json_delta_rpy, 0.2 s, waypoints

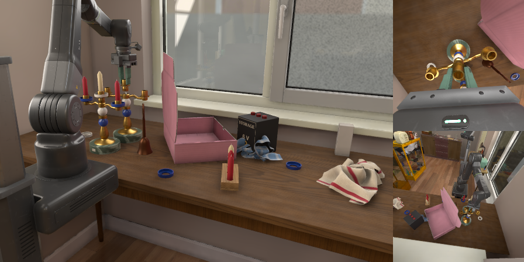R 568 126 1127, 0 0 -100, -13 -99 0, 27. Base. Camera -624 -757 1373, 87 39 -31, 41 -91 2

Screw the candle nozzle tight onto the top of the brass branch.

{"arm": {"position": {"x": 0.4, "y": 0.1, "z": -3.8}, "rotation": {"roll": 0.0, "pitch": -0.1, "yaw": 0.0}, "grip": 0.00}, "base": {"forward": 0.0, "left": -0.2, "turn_left": 0.0}}
